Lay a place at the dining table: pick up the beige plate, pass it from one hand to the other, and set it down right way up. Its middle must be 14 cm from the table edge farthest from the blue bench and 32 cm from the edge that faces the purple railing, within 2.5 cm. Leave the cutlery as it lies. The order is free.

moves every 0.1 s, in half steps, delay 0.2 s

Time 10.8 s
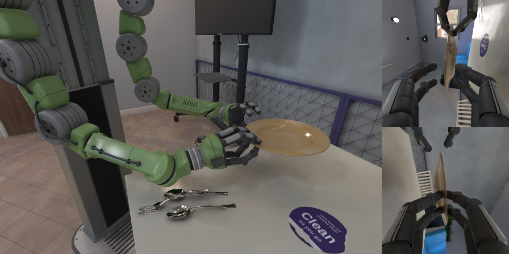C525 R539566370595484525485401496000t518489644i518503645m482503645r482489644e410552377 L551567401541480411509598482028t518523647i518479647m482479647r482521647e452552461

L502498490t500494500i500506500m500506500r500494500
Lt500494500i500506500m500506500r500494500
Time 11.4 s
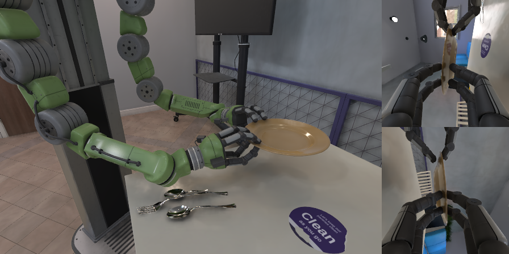C525 R539566370595484525485401496000t518489644i518503645m482503645r482489644e410552377 L552567399542480411509598482009t518513647i518488647m482488647r482512647e454552461

Ri500465470m500464469r500529485 Lt500494500i500506500m500506500r500494500
Lt500495498i500508497m500508497r500492497
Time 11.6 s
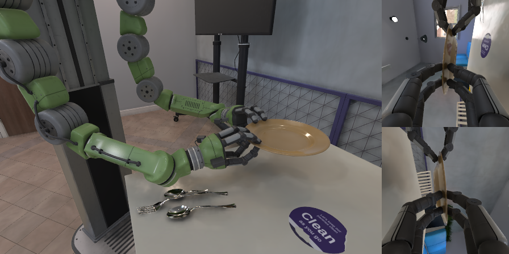C525 R539566370595484525485401496000t518489644i518503645m482503645r482489644e410552377 L552567399542480411509598482003t518509647i518491648m482490648r482509647e454552461

Lt500485491i500523487m500524486r500478487
Lt500475484i500536475m500536475r500465476
Lt500473482i500539471m500539471r500463472
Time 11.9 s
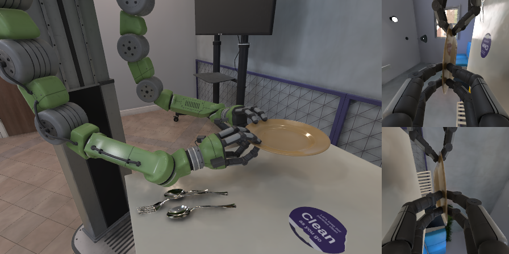C525 R539566370595484525485401496000t518489644i518503645m482503645r482489644e409552377 L552567399542480411509598482001t518508647i518492648m482491648r482508647e454552461

Li500538472
Lt500475484
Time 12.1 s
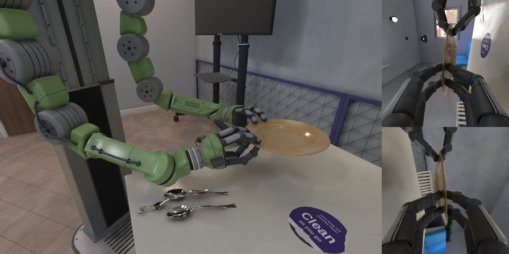C525 R539566370595484525485401496000t518489644i518503644m482503645r482489644e410552377 L552567399542480411509598482000t518507646i518493647m482492647r482506646e454552461

R496498499t500513495i500471479m500470478r500522490 Lr500464474
Rt500504498i500489494m500489494r500508497
Rt500499500i500501500m500501500r500499500
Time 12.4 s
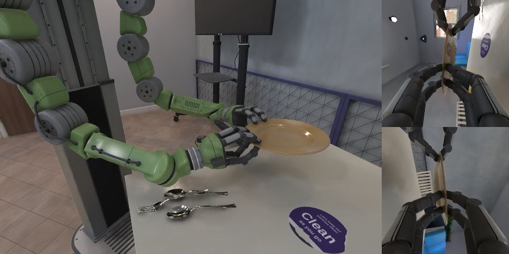C525 R539566370595484526484401496000t519489644i518503645m482503645r482489644e410552377 L552567399542481411509598483000t519506645i518493646m482492647r482506646e454552461

Rt500499500i500501500m500501500
R498498500500500500500t500498500i500502500m500501500r500498500
Rt500498500i500501499m500501499r500498500
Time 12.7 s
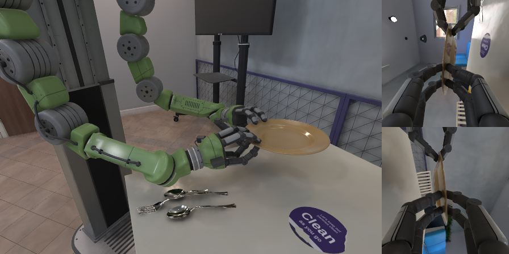C525 R539566370595484525484401496001t519488644i518504645m482505646r482488644e410552377 L552567399542481411508598483000t519506645i518493647m482492647r482506646e454552461

Rt500494501i500507500m500507500r500493501
Rt500487502i500517501m500518501r500487502
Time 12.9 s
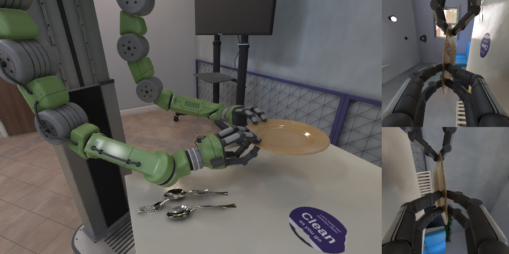C525 R539566370595484526484401496003t519486644i518505645m482506646r482487644e410552377 L552567399542481411508598483000t519506645i518493647m482492647r482506646e453552461

Rt500487502m500517501r500487502
R496500501t500493501i500513501r500492501
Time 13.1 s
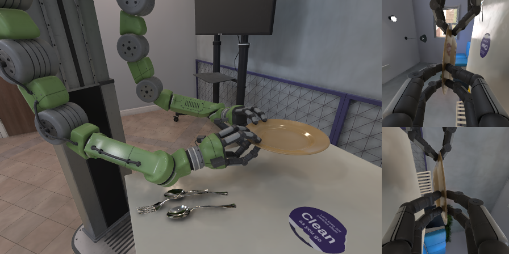C525 R539566370595484525484401496009t519483645i518508645m482509645r482484644e410552377 L552567399542481411508598483000t519506645i518493647m482492647r482506646e453552461

Rt500500501r500499501
Rt500503500
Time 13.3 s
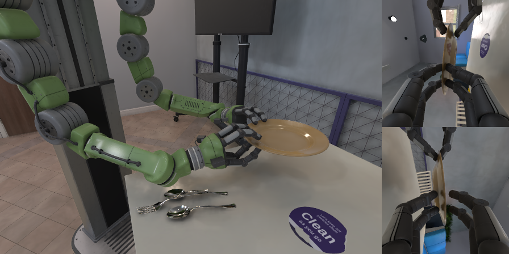C525 R539566370595484525484401496032t519473646i518521646m482522646r482474646e410552377 L552567399542481411508598483000t519506645i518493647m482492647r482506646e453552461

hold
hold
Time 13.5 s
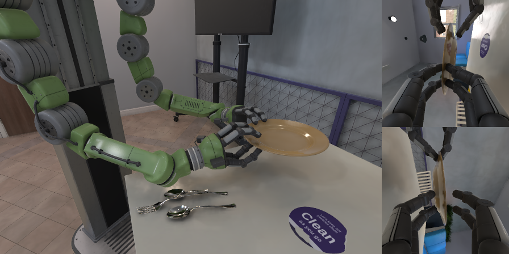C525 R539566370595484526484401496032t519475647i518523646m482523646r482475646e409552377 L552567399542481411508598483000t519506645i518493647m482492647r482506646e454552461

R496498499r500501500 Lt500476485i500538471m500539471
R480496496
R463494491
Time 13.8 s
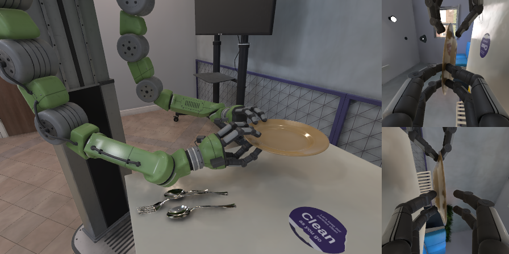C525 R539566370595484526484401496032t519476646i518524646m482524646r482476647e409552377 L552567399542481411508598483000t519506645i518493647m482492647r482506646e454552461

R444492486
R432488483
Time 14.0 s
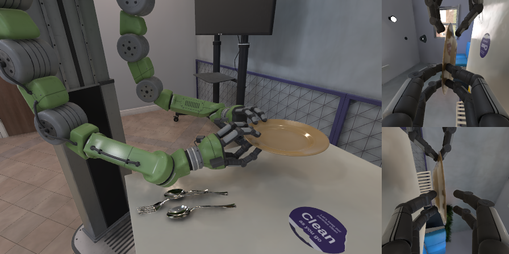C525 R537566369595484525485401496032t519476646i518524646m482524646r482476647e406553377 L552567399542481411508598483000t519506645i518493646m482492647r482506646e454552461

R434490484
R448492486
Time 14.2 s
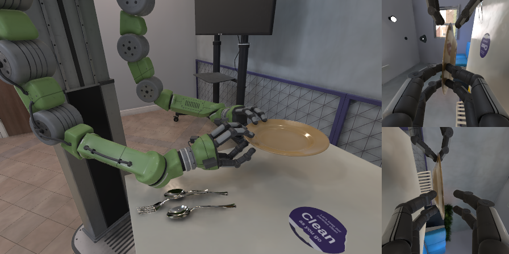C525 R531565367595484525485401496032t519476646i518524646m482524646r482476647e400554379 L552567399542481411508598483000t519506645i518493646m482492647r482506646e454552461

R471494493
hold
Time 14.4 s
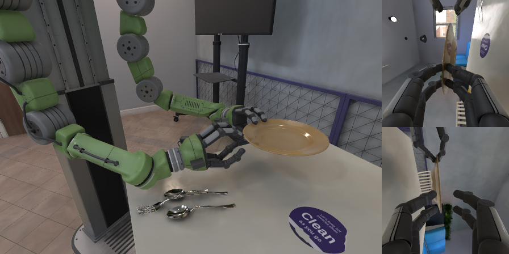C525 R523564365595484525485401496032t519476646i518524646m482524646r482476647e396554381 L552567399542481411508598483000t519506645i518493646m482492647r482506646e454552461

hold
hold
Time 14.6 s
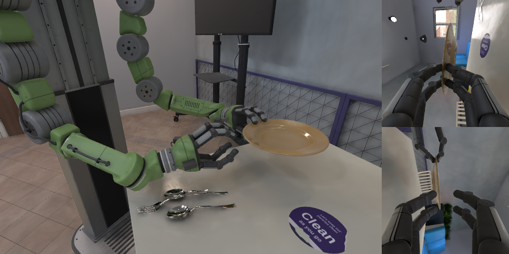C525 R522564365595484526485401496032t519476646i518524646m482524646r482476647e395554381 L552567399542481411508598483000t519506645i518493646m482492647r482506646e454552461

R492498501499500506500t500497500i500503500m500504500r500497500 L496496520504500501500
R486496497497500516500t500491500i500509500m500509500r500491500 L495500540509500504500
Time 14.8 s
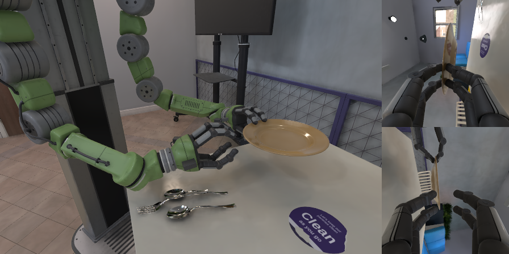C525 R522564365595484526484401496032t519476646i518524646m482524646r482476647e395554381 L552567399542481411508598483000t519506645i518493646m482492647r482506646e454552461

R480494496494500523500t500486500i500514500m500514500r500486500 L493510562517498507500
R476496496493500527500t500483500i500518500m500517500r500482500 L493524572523498510500
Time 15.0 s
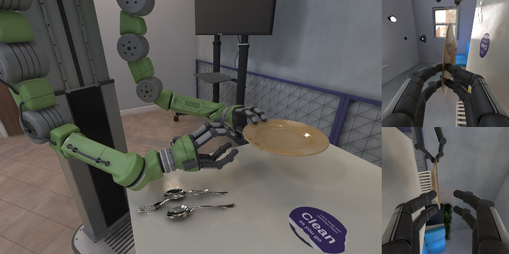C525 R521564365596489526490401497037t519473646i518526646m482527646r482473647e393554382 L552568403542486410507599487000t519506645i518493646m482492647r482506646e452552461

R474496495493500527500t500484500i500517500m500517500r500483500 L494544564526498513500
R477496494493500527500 L497560548526500513500t500477486m500539470
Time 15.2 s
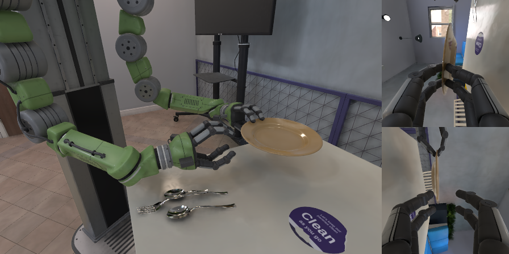C525 R520564365596496526497400499052t519466646i518533646m482533646r482467647e390553383 L551570408543492410504600493000t519506645i518493646m482492647r482506646e450552461

R483496495493500525500 L499566528522500512500
R487498496494500519500 L499558514517498509500
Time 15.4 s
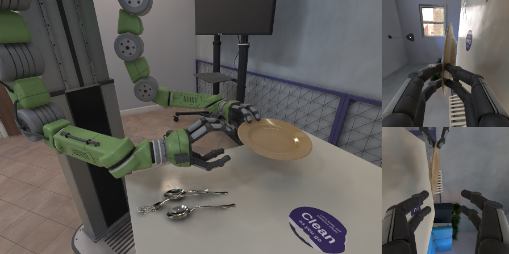C525 R517564364596507526506400502072t519455647i518544647m482543647r482456647e389553384 L551575415543503410499600503000t519506645i518493646m482492647r482506646e451551461

R490498498496502509500 L497548504509498506500
L496536499508500503500
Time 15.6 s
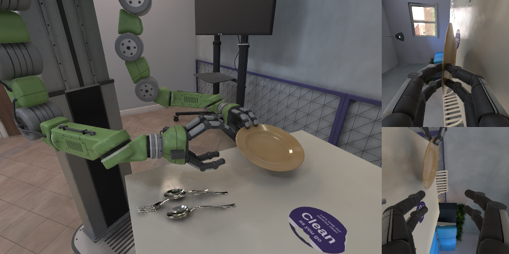C525 R516564364595516526515401504078t519453646i518547646m482547646r482453647e388552385 L551583417543513411494599511000t519506645i518493646m482492647r482507646e451552462

R496498501500500500500 L496526499515500507500
L498520500526500511500
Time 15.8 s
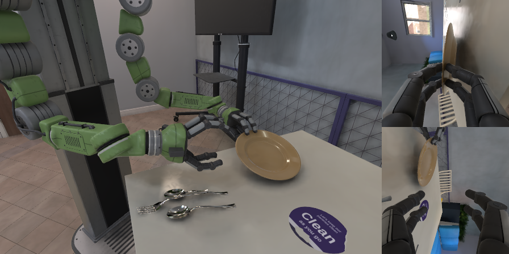C525 R515564363595518525518402505079t519453646i518547646m482547646r482453647e388552385 L551588417543516411492599514000t519506645i518493646m482492646r482507646e452552462

L498522500532500514500
R498500500 L498526500532500516500i500537473m500537473
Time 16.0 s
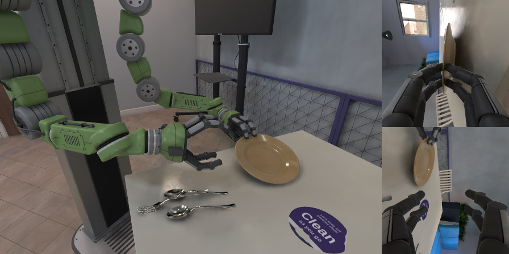C525 R515564363595518525518402505079t519452646i518547646m482547646r482452647e388552385 L551591417543524413489597521000t519507645i518494646m482493646r482506646e452551462

L498524498532500516500
L500518498534500516500t500475485i500535475m500536474
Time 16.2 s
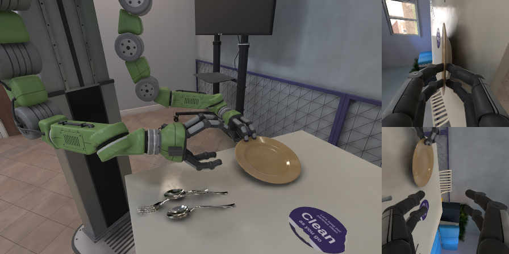C525 R515564363595518525518402505079t519452646i518547646m482547646r482452647e388552385 L551594417541536416484593533000t519507646i518495645m482494645r482507646e451551462

L498516498536500517500
L498512500534500516500t500474484i500533476m500534476
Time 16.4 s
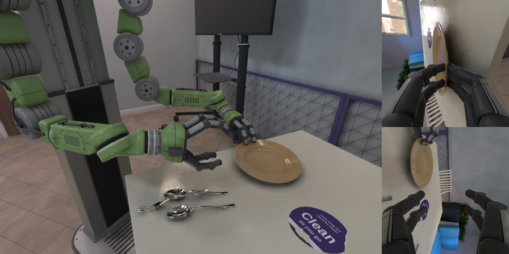C525 R515564363595518525518402505079t519452646i518547646m482547646r482452647e388552385 L551597417538551422478586546000t519508646i518496644m482495644r482507646e452550462

L498510500534500516500
L498508498534500516500i500533477m500533477r500461471
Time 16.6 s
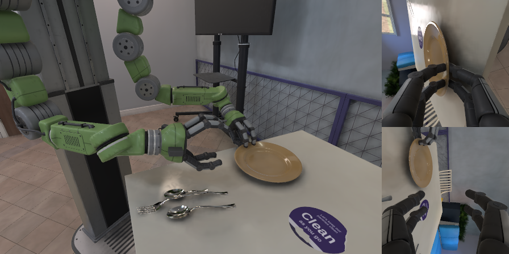C525 R515564363595518525518402505079t519452646i518547646m482547646r482452647e388552385 L551598417535559428474581553000t519509647i518496644m482495644r482508647e453550462

L498504500523500510500
L498504502511500506500t499470482i500532479m500532479r500459470
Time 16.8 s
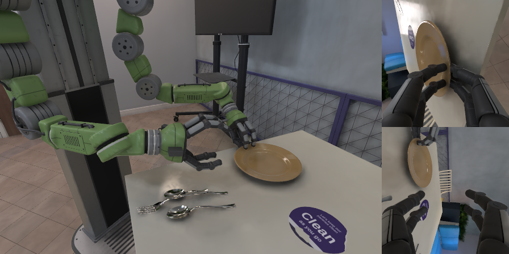C525 R515564363595518525518402505079t519452646i518547646m482547646r482452647e388552385 L551599417532568434470573561000t519511648i518496644m482495644r482510648e455549461

L496508501
hold
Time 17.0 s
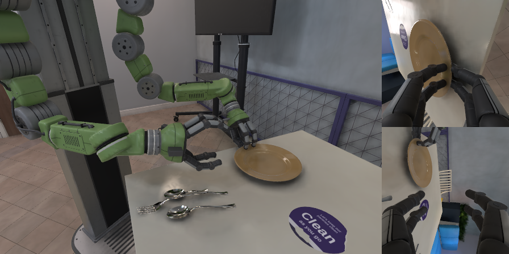C525 R515564363595518525518402505079t519452646i518547646m482547646r482452647e388552385 L551599417531572438468569565000t519511648i518496644m482495644r482510648e455549461

Lt500476487i500524486m500525485r500466478
Lt500491496i500509496m500509496r500487494
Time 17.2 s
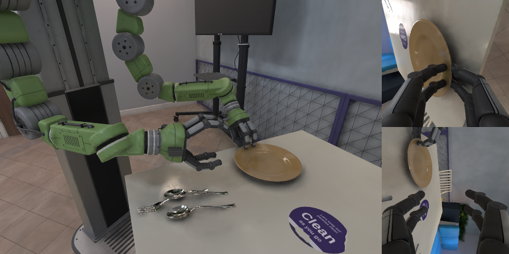C525 R515564363595518525518402505079t519452646i518547646m482547646r482452647e388552385 L551599417531572438468569565000t518511648i518496644m482495644r482510648e455549461

L495506503t500501500i500499500m500499500r500501500
Lt500501500m500499500r500501500
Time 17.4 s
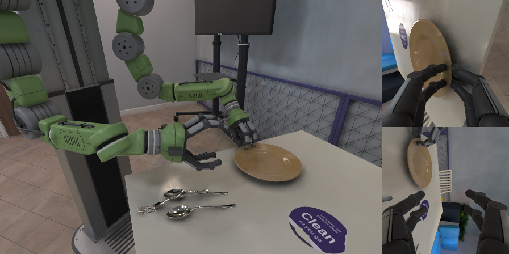C525 R515564363595518525518402505079t519452646i518547646m482547646r482452647e388552385 L551600417531572438468569565000t518512648i518495644m482495644r482510648e455549461

Lt500502499i500498500m500498500r500502499
Lt500502499i500498500m500498500r500502499
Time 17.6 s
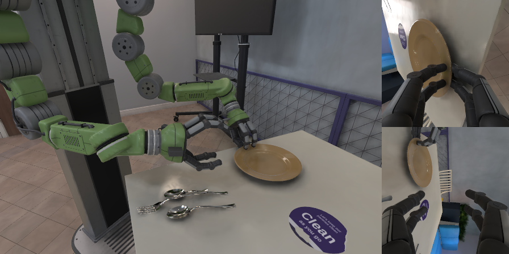C525 R515564363595518525518402505079t519452646i518547646m482547646r482452647e388552385 L551600418530573439468568566003t518513648i518494644m482494644r482512648e455549461

Lt500505499i500494500m500494500r500507499
L496500499t500509500i500485502m500486502r500511500
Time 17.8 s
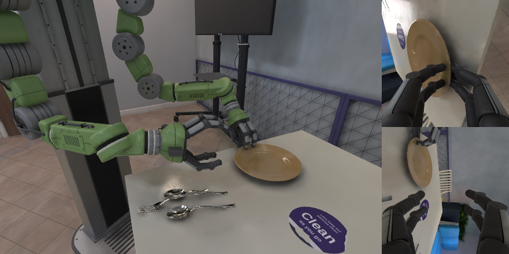C525 R515564363595518525518402505079t519452646i518547646m482547646r482452647e388552385 L551600418530574439467567566006t518514647i518493644m482492644r482512648e456549461

Li500480502m500481502r500510499
L498498500t500508500i500488502m500488502r500508500
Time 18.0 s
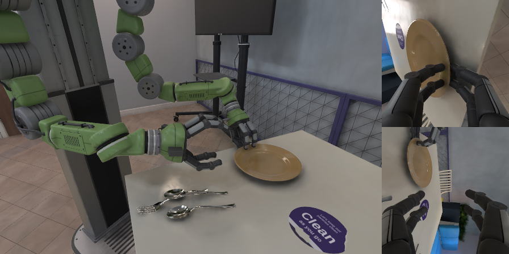C525 R515564363595518525518402505079t519452646i518547646m482547646r482452647e388552385 L551600418529574440467567566017t518518647i518485645m482485645r482517647e456549461

Lt500507500i500496501m500495501r500507500
Lt500507500m500501500r500507500
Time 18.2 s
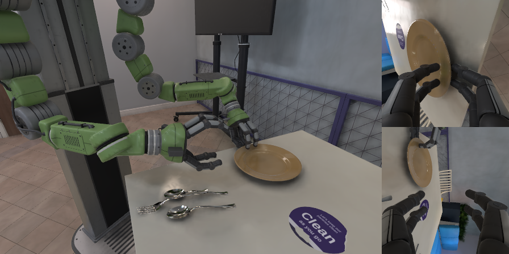C525 R515564363595518525518402505079t519452646i518547646m482547646r482452647e388552385 L551600417529574440467567567028t518520646i518476646m482476646r482519646e456549461

hold
L495502503t500509501i500497500m500498500r500509500
L489502516t500516501i500491500m500491500r500516500
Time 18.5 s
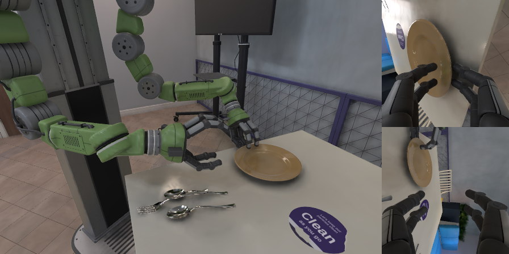C525 R515564363595518525518402505079t519452646i518547646m482547646r482452647e388552385 L551599417529574440467567567029t518522645i518477646m482476646r482521646e456549461

L482502529t500523500i500486500m500486500r500523499
L474502544t500530499i500483500m500482500r500530499
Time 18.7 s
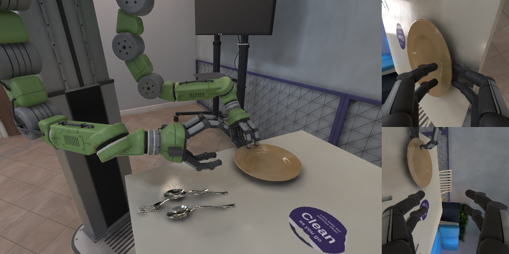C525 R515564363595518525518402505079t519452646i518547646m482547646r482452647e388552385 L551599418529574440467567567032t518524645i518476646m482476646r482524646e455549461

L470498553t500536498i500482500m500482500r500535498
L467488557t500534498r500533498
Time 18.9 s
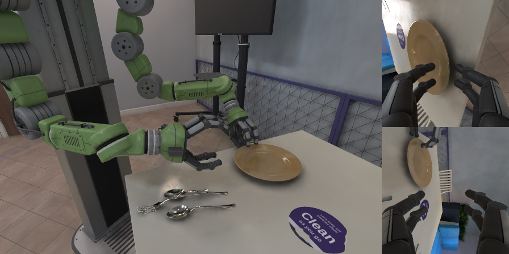C525 R515564363595518525518402505079t519452646i518547646m482547646r482452647e388552385 L550598421530574440468567566047t518530645i518468646m482468647r482531645e453548461

L474466554t500516500r500513500
L477440549t500492502r500493502
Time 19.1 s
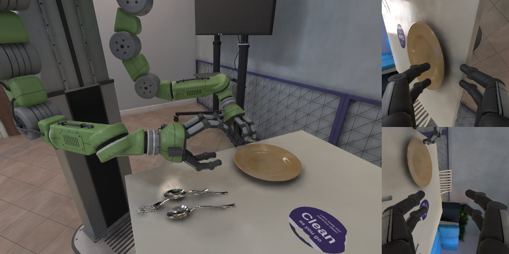C525 R515564363595518525518402505079t519452646i518547646m482547646r482452647e388552385 L546598427529575440467567567081t518554645i518457647m482457647r482553645e450548461

L478424541t500485503r500486503
L482418531t500488502
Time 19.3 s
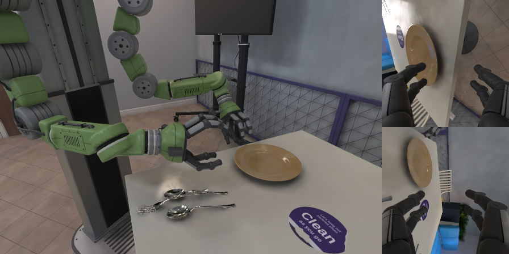C525 R515564363595518525518402505079t519452646i518547646m482547646r482452647e388552385 L544594432529574440467567567094t518563644i518453647m482453647r482562644e448547461

L487422524t500494501
L491440517r500497500
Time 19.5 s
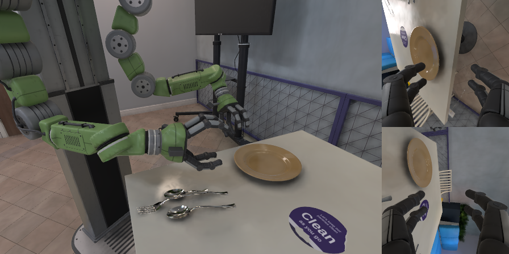C525 R515564363595518525518402505079t519452646i518547646m482547646r482452647e388552385 L541584437530574440467567567082t518550646i518452646m482452647r482551647e447546461

L494460509
L497480504
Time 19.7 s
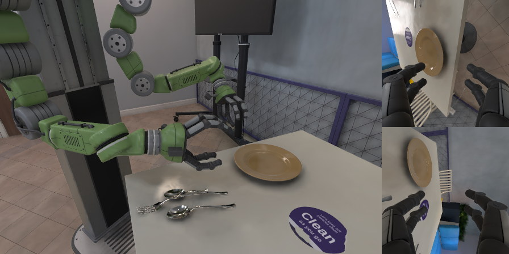C525 R515564363595518525518402505079t519452646i518547646m482547646r482452647e388552385 L540577439530574440467567567080t518549647i518452646m482452647r482549647e448544461

hold
hold
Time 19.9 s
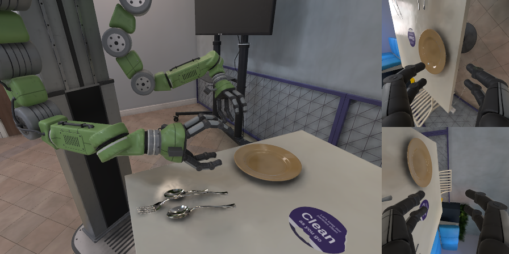C525 R515564363595518525518402505079t519452646i518547646m482547646r482452647e388552385 L540575439529574440467567567080t518548647i518452646m482452647r482548647e448544461

hold
hold
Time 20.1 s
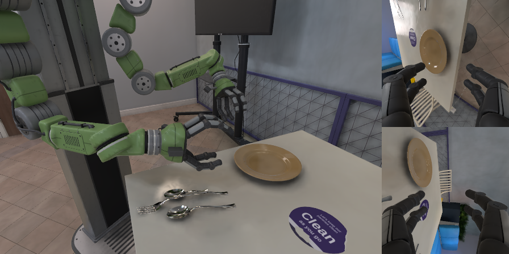C525 R515564363595518525518402505079t519452646i518547646m482547646r482452647e388552385 L540575439529574440467567567080t518548647i518452646m482452647r482548647e448544461

L498498502
hold
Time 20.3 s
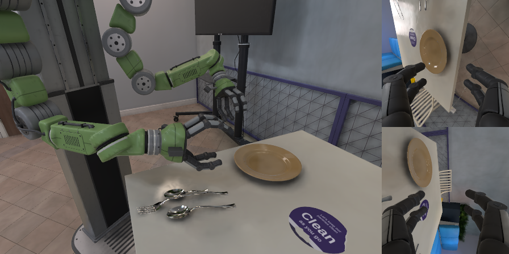C525 R515564363595518525518402505079t519452646i518547646m482547646r482452647e388552385 L540575439529574440467567567080t518548647i518452646m482452647r482548647e448544461

hold
hold
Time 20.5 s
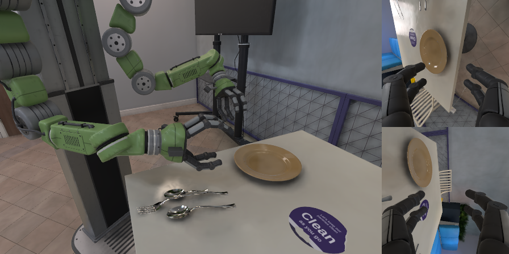C525 R515564363595518525518402505079t519452646i518547646m482547646r482452647e388552385 L540574439529574440467567567080t518548647i518452646m482452647r482548647e448544461

hold
hold
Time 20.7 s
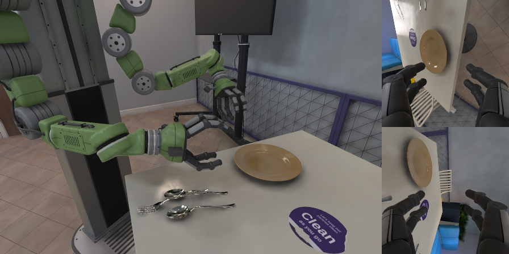C525 R515564363595518525518402505079t519452646i518547646m482547646r482452647e388552385 L540574439529574440467567567080t518548647i518452646m482452647r482548647e448544461

hold
